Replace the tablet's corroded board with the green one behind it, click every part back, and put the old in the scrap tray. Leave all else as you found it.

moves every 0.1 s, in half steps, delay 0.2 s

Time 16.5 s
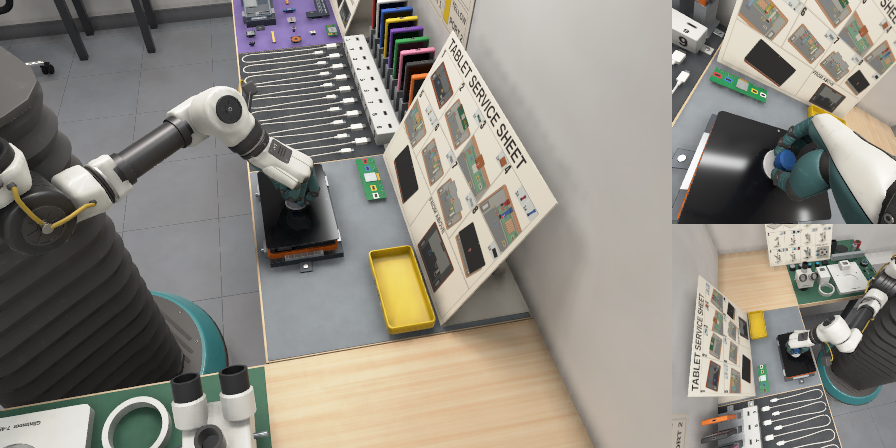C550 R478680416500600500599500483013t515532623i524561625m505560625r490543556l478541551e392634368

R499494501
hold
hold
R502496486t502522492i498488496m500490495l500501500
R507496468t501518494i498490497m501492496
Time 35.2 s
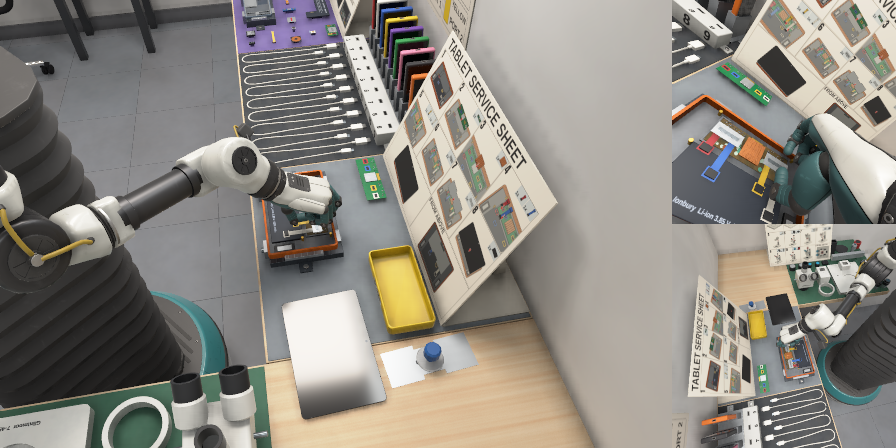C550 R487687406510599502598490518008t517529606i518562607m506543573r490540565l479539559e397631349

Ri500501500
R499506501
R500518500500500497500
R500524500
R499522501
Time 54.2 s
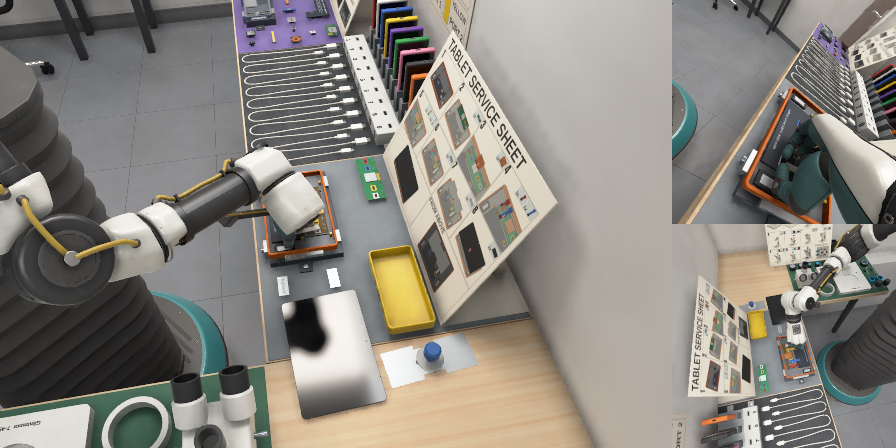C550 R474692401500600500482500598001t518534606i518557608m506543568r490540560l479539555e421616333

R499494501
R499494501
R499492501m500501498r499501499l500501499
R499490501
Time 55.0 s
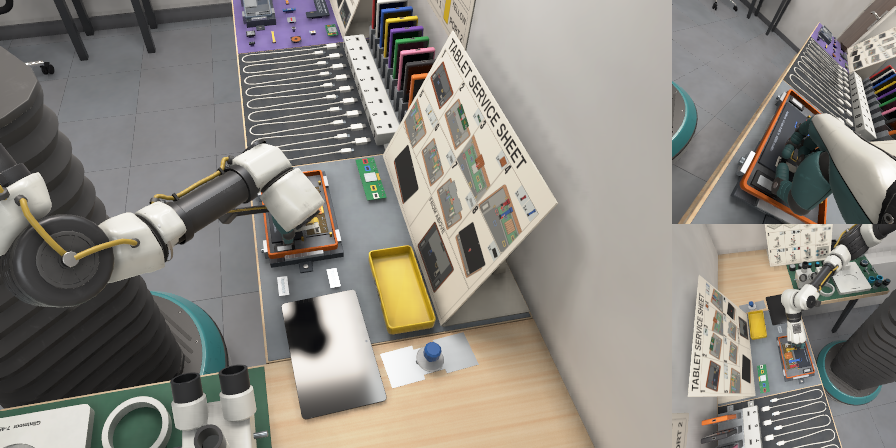C550 R474690401500600500482500598001t518534606i518557608m507544563r490542556l478541551e422614332

hold
R499496501
hold
hold
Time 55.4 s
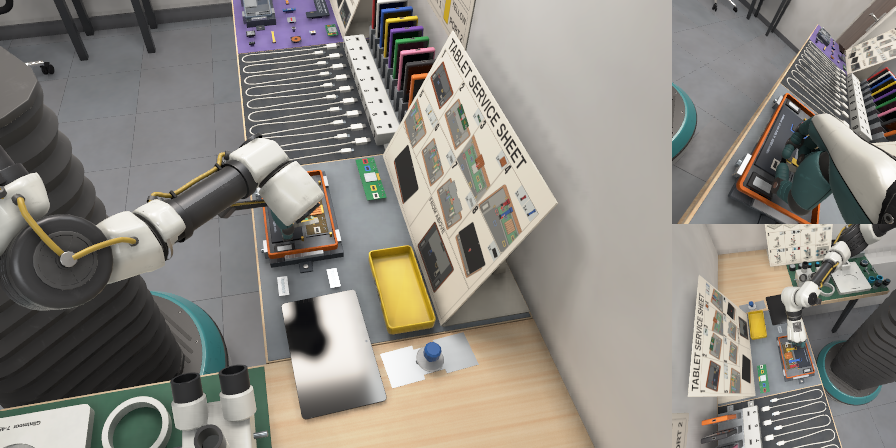C550 R474687401500600500482500598002t518534606i518557608m507545563r490543556l478542551e423613330

hold
R513496506
R526494513
R544494520
R558496525500502500500
R574496531
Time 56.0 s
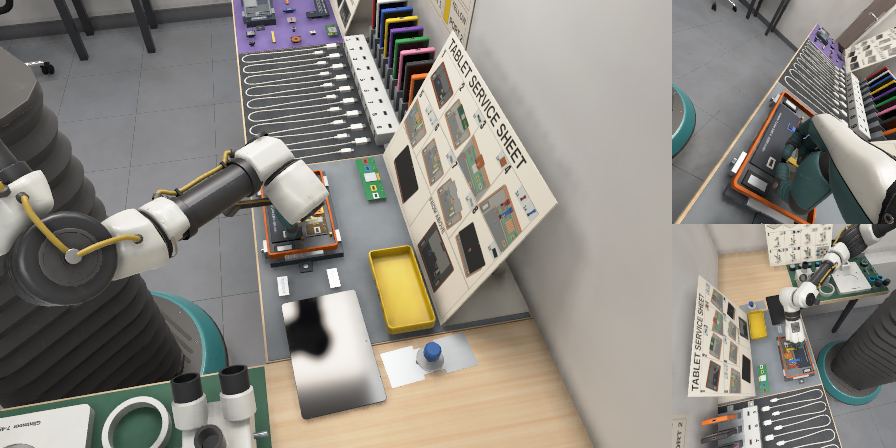C550 R476687402500600500482500598002t518534606i518557608m507545563r490543556l478542551e424613332

R583500533499502499500
R580508533499502499500
R570520530
R547532520500502500500
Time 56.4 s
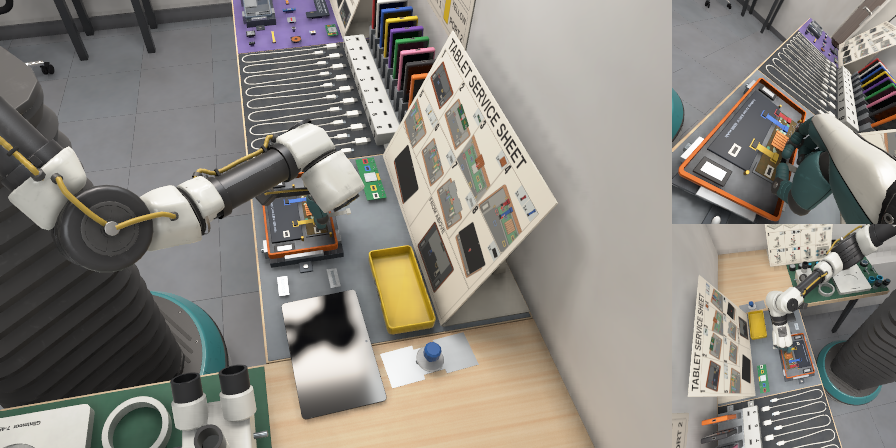C550 R491687408500600500484500599002t518534606i518557608m507545563r490543556l478542551e431616347

R520542510
R503540503
R497528500t500505498i501494497
R496512499t500502499i500498499
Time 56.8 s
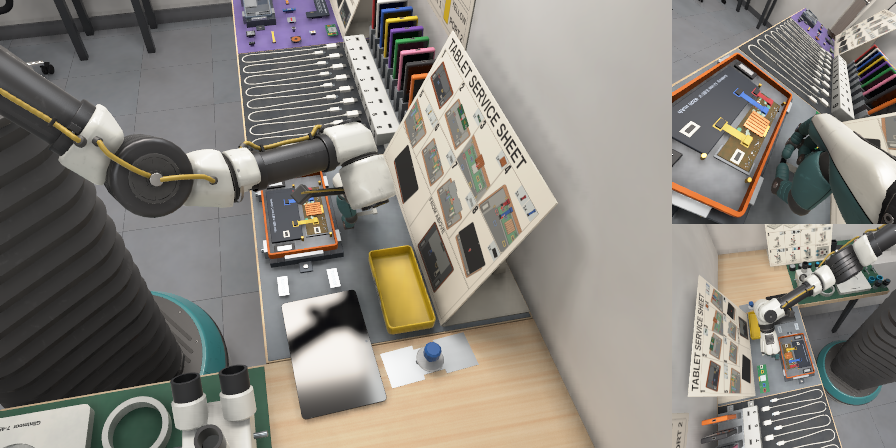C550 R501694412499600500485500599002t518534606i518557608m507545563r490543556l478542551e439614366

R497502497t500499500i500501500
Rt500497500i499504500
Rt500496500
Rt500498500
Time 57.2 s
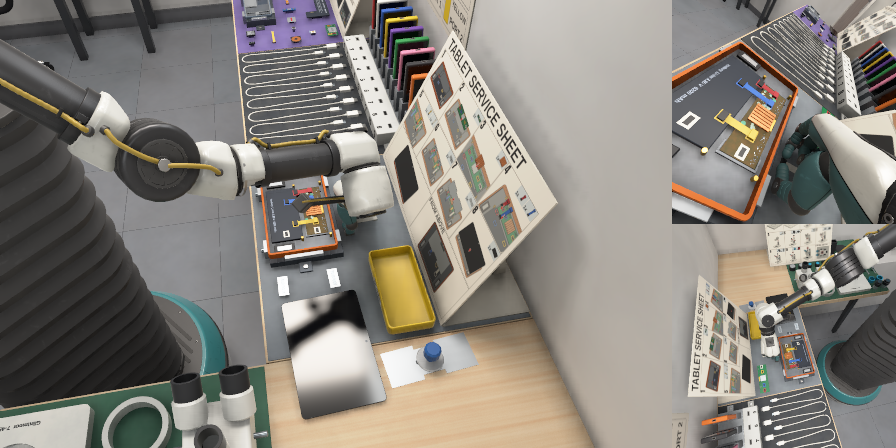C550 R501698412499600500485500599002t518534606i518557608m507545563r490543556l478542551e440613370

Ri499503501
Ri499504502
Ri499504502
Ri499504502
Ri499504502
Ri499504502
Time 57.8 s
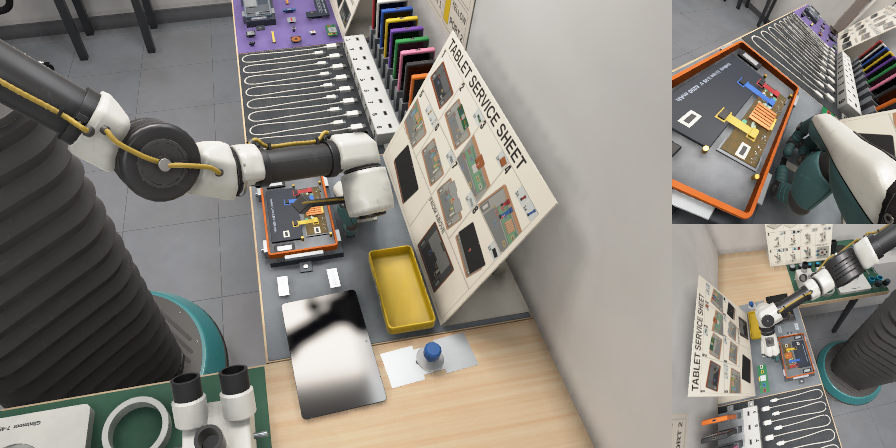C550 R501698412499600500485500599006t518532606i518560607m507545563r490543556l478542551e440613370

R497490500
R497474500i499505503
R490456499i499502501
R476442494i500500499m500499505r500498504l500498504
R450448490500498500500i501498498m500499506r500499503l500499503
R423466485m500500506r500498507l501498506
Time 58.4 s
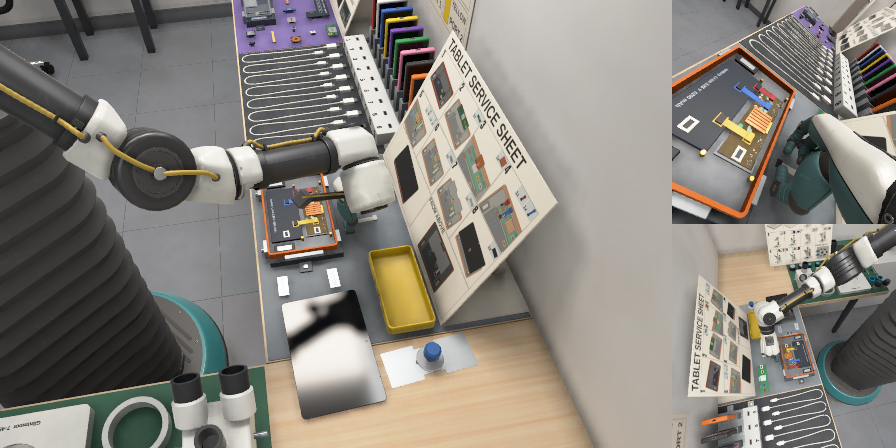C550 R501694412500600500485500599008t518532606i517564609m507545563r490543556l478542551e438614365

R408486486500498500500i500499500m500500506r500499504l501499503
R417496488503498500500m500499505l500500502
R436498491m500499504r500500502l500500502
R453500493501498501500r500500502
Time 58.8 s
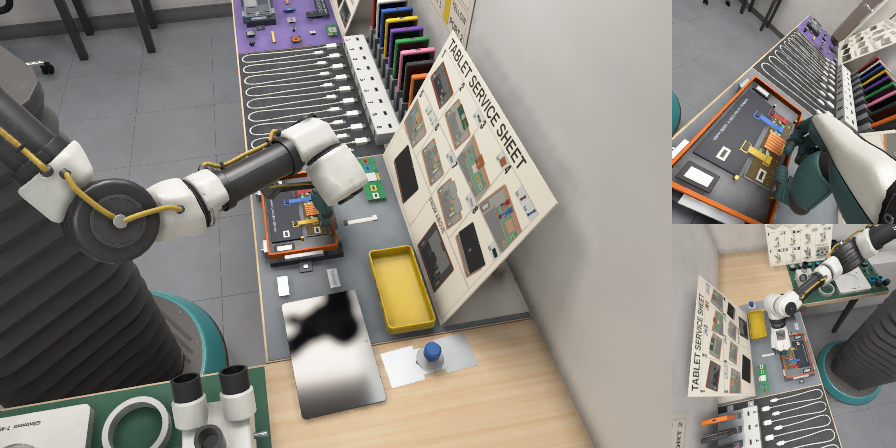C550 R488687409500600499484501599007t518531606i518563608m507544570r490541562l479540556e429617347

R471502496r500500502
R487500499r500500502l500500502
hold
Rl501500501
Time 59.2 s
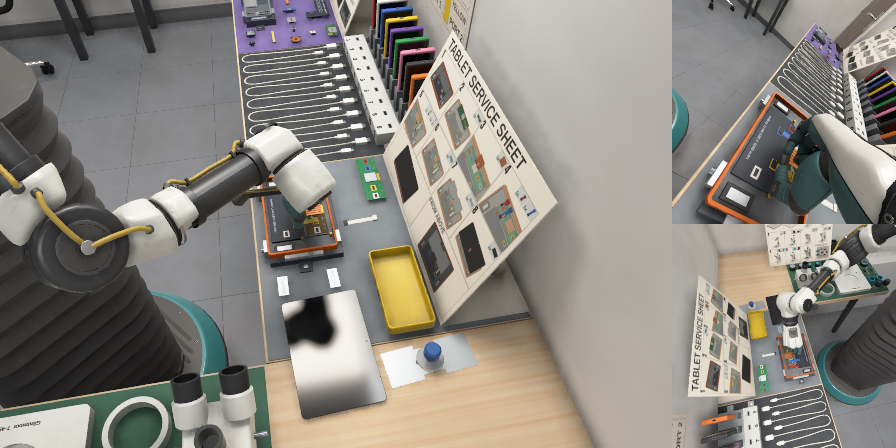C550 R478687408500600500482500598006t518531606i518563608m507543574r490541564l478539558e424617338

Rm500500501r500499501
R499500501
R499510501
R499520501
R499524501
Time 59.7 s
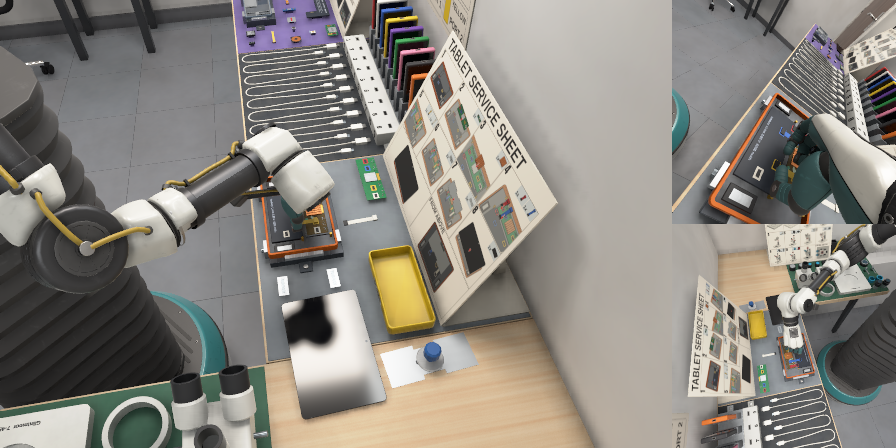C550 R477688408500600500482500598006t518531606i518563608m507543574r490540566l479540559e424617338

R499520501499498499500
R501510501
hold
hold
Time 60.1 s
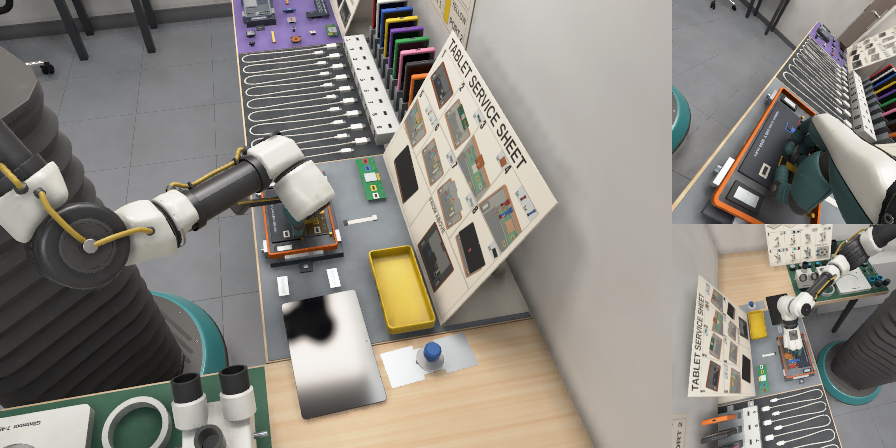C550 R478692408500600500482500598006t518531606i518562608m507543574r490540566l479540559e423619341

R497500500t500505500i501495500
hold
hold
Rt500499500i500496500
Ri500499500
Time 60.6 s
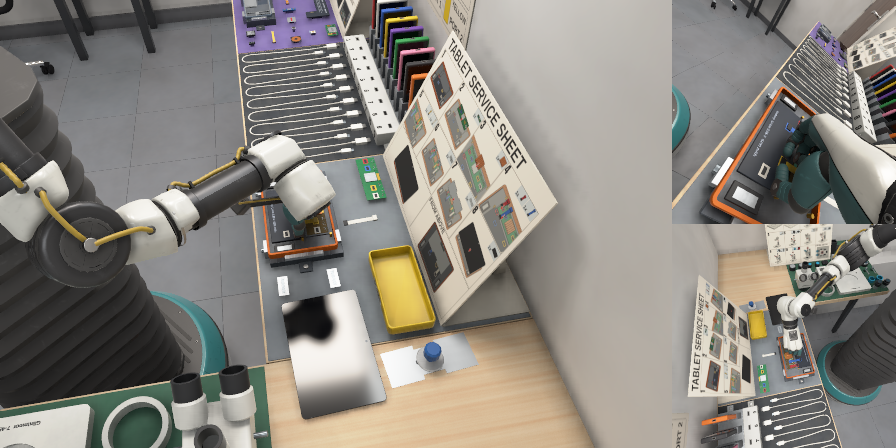C550 R478692408500600500481500598002t518534606i519559607m507543574r490540566l479540559e423619342

Rt500502498i500497498m500500498r500500498l500500499
Rt500505497i501495497m500500497r500500497l500500497
Rt500506497i501494497
Rt500507497i501493497m500500497r500500497
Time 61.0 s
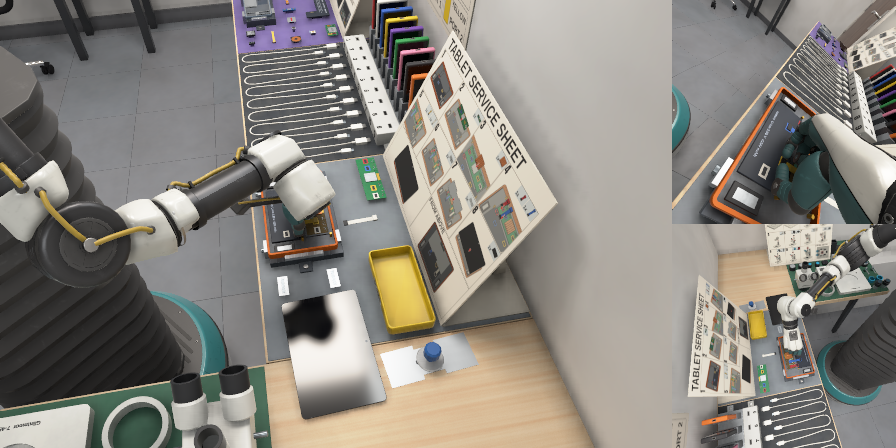C550 R478692408500600500481500598001t518534606i519557607m507543573r490540565l479540559e423619342

R499498499m500500497r500500497l501501498
R500496500t501507497m500500497l501501498
R500494500i502492497m500500497r500500497l501501498
R500492500m500500497r500500497l500500498
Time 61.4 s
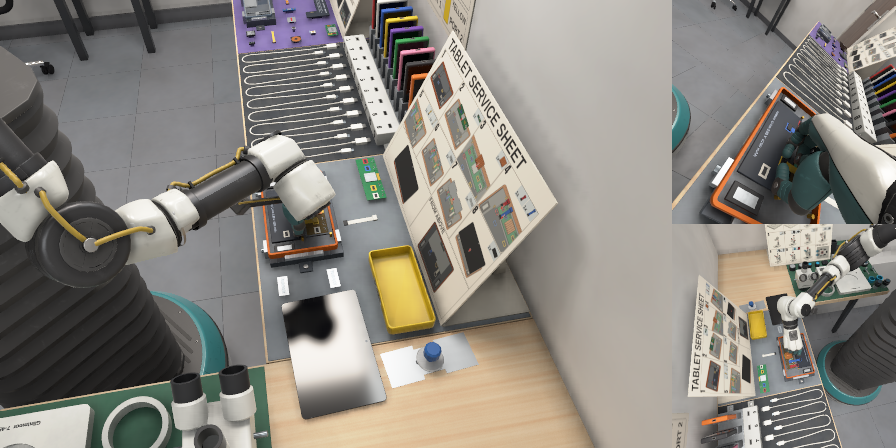C550 R478692408500600500481500598001t518534606i518557607m507543570r490540562l479540556e423619342

hold
R499492501m500500497r500501497l500500498
hold
R497492503
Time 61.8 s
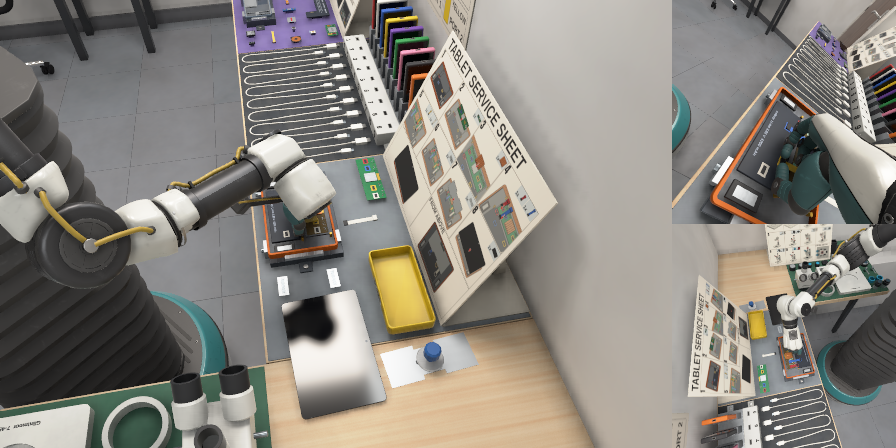C550 R478692408500600500481500598001t518534606i520557608m507543566r490540559l479540553e423619341

Ri500493495m500501498r499501499l500501499
R499492501
R499490501
R499486501t501508496i501493496m500501499r500502499
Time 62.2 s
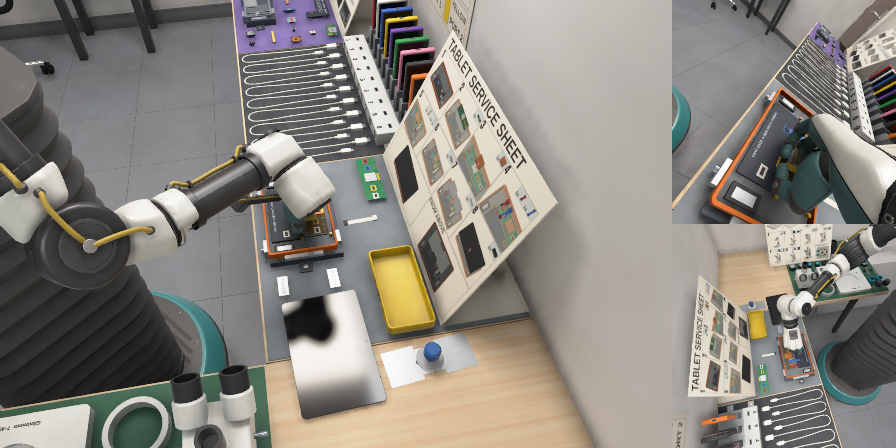C550 R478691408500600500482500598001t518534607i519557608m507544564r490541557l479541552e423619341

R499480501
R497478500
R497484500
hold
